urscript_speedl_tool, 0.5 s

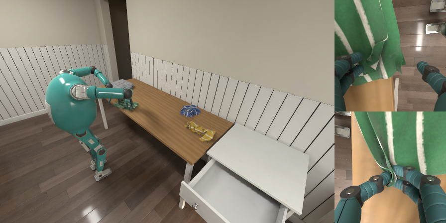R -393 837 1403, 6 100 7, 53 -9 84, 0, tips 0 -7 144, 12 10 146, -12 8 145. L -602 845 1513, 11 99 8, -78 14 -61, 88, tips 0 53 146, 12 -52 147, -12 -52 147. Base. Camera 1666, 2 52 85, 100 -5 0

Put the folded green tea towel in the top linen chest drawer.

speedl(in_tool([0.000, 0.000, 0.000, 0.00, 0.00, 0.00]), a=5) # right
rq_move(255) # right
set_thumb([0.000, 0.000, 0.000]) # right
set_index([0.000, 0.000, 0.000]) # right
set_middle([0.000, 0.000, 0.000]) # right
speedl(in_tool([0.003, 0.010, 0.015, 0.25, 0.01, 0.00]), a=5) # left
rq_move(92) # left
set_thumb([0.000, -0.003, 0.000]) # left
set_index([0.000, 0.006, 0.000]) # left
set_middle([0.000, 0.006, 0.000]) # left
set_base([0.000, 0.000, 0.000])
